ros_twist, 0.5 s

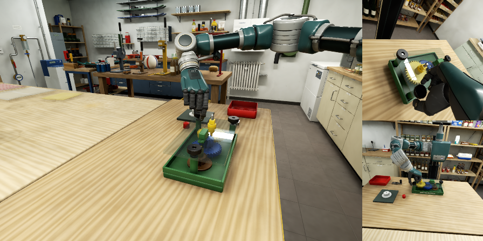R 545 -209 88, 0 -1 -100, -59 81 0, 23, tips 15 20 125, 15 73 125, 7 43 74, -10 40 66, -22 39 60. Base. Camera 383 331 290, 35 -86 -37, -93 -38 -1

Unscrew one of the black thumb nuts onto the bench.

twist: {linear: {x: 0.000, y: 0.000, z: 0.002}, angular: {x: 0.00, y: -0.01, z: -2.01}}
gripper: {position: 0.023}
thumb: {thumb_x: 0.000, thumb_y: 0.000, thumb_z: 0.000}
index: {index_x: 0.000, index_y: 0.000, index_z: 0.000}
middle: {middle_x: 0.000, middle_y: 0.000, middle_z: 0.000}
ring: {ring_x: 0.000, ring_y: 0.000, ring_z: 0.000}
little: {little_x: 0.000, little_y: 0.000, little_z: 0.000}
cmd_vel: {linear: {x: 0.000, y: 0.000}, angular: {z: 0.000}}
